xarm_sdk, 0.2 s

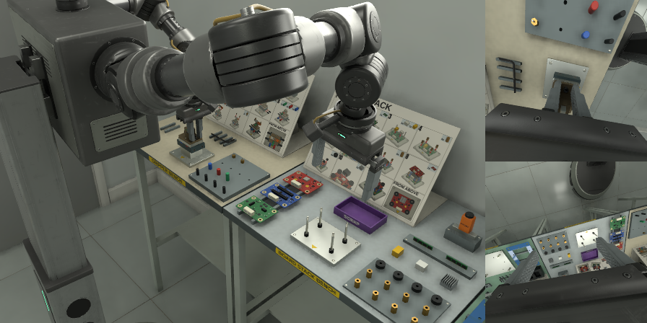R 326 -529 1259, 5 13 -99, -10 99 13, 110. L 440 234 954, 0 0 -100, -99 -10 0, 21. Base. Camera -247 -1032 1774, 48 69 -54, 82 -58 -1
right.set_servo_cartesian([326.2, -528.8, 1258.5, 172.7, 3.6, -174.4])
right.set_gripper_position(850)
left.set_servo_cartesian([440.1, 233.8, 954.0, 179.9, 0.0, -84.0])
left.set_gripper_position(161)
base.move(0.0, 0.0, 0.0)

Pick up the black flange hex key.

right.set_servo_cartesian([318.3, -522.3, 1223.5, 169.2, 5.9, -169.4])
left.set_servo_cartesian([440.1, 233.6, 953.9, 179.9, 0.1, -84.0])
